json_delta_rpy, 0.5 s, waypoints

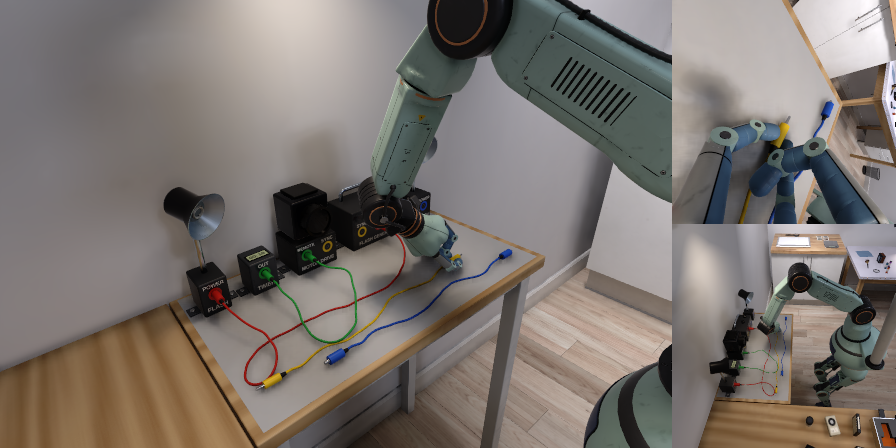R 437 -144 16, -16 -71 -68, -91 -16 37, 18, tips 0 -14 141, -18 -11 95, -12 10 146. Base. Camera -32 488 494, 73 -51 -46, -60 -80 -6

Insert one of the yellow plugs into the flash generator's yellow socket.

{"arm": {"position": {"x": 0.8, "y": -1.0, "z": -2.6}, "rotation": {"roll": -0.1, "pitch": -0.3, "yaw": 0.1}, "grip": 0.00, "thumb": {"thumb_x": 0.0, "thumb_y": 1.1, "thumb_z": -3.8}, "index": {"index_x": 0.5, "index_y": -0.1, "index_z": -0.5}, "middle": {"middle_x": 9.4, "middle_y": -16.2, "middle_z": -5.3}}}
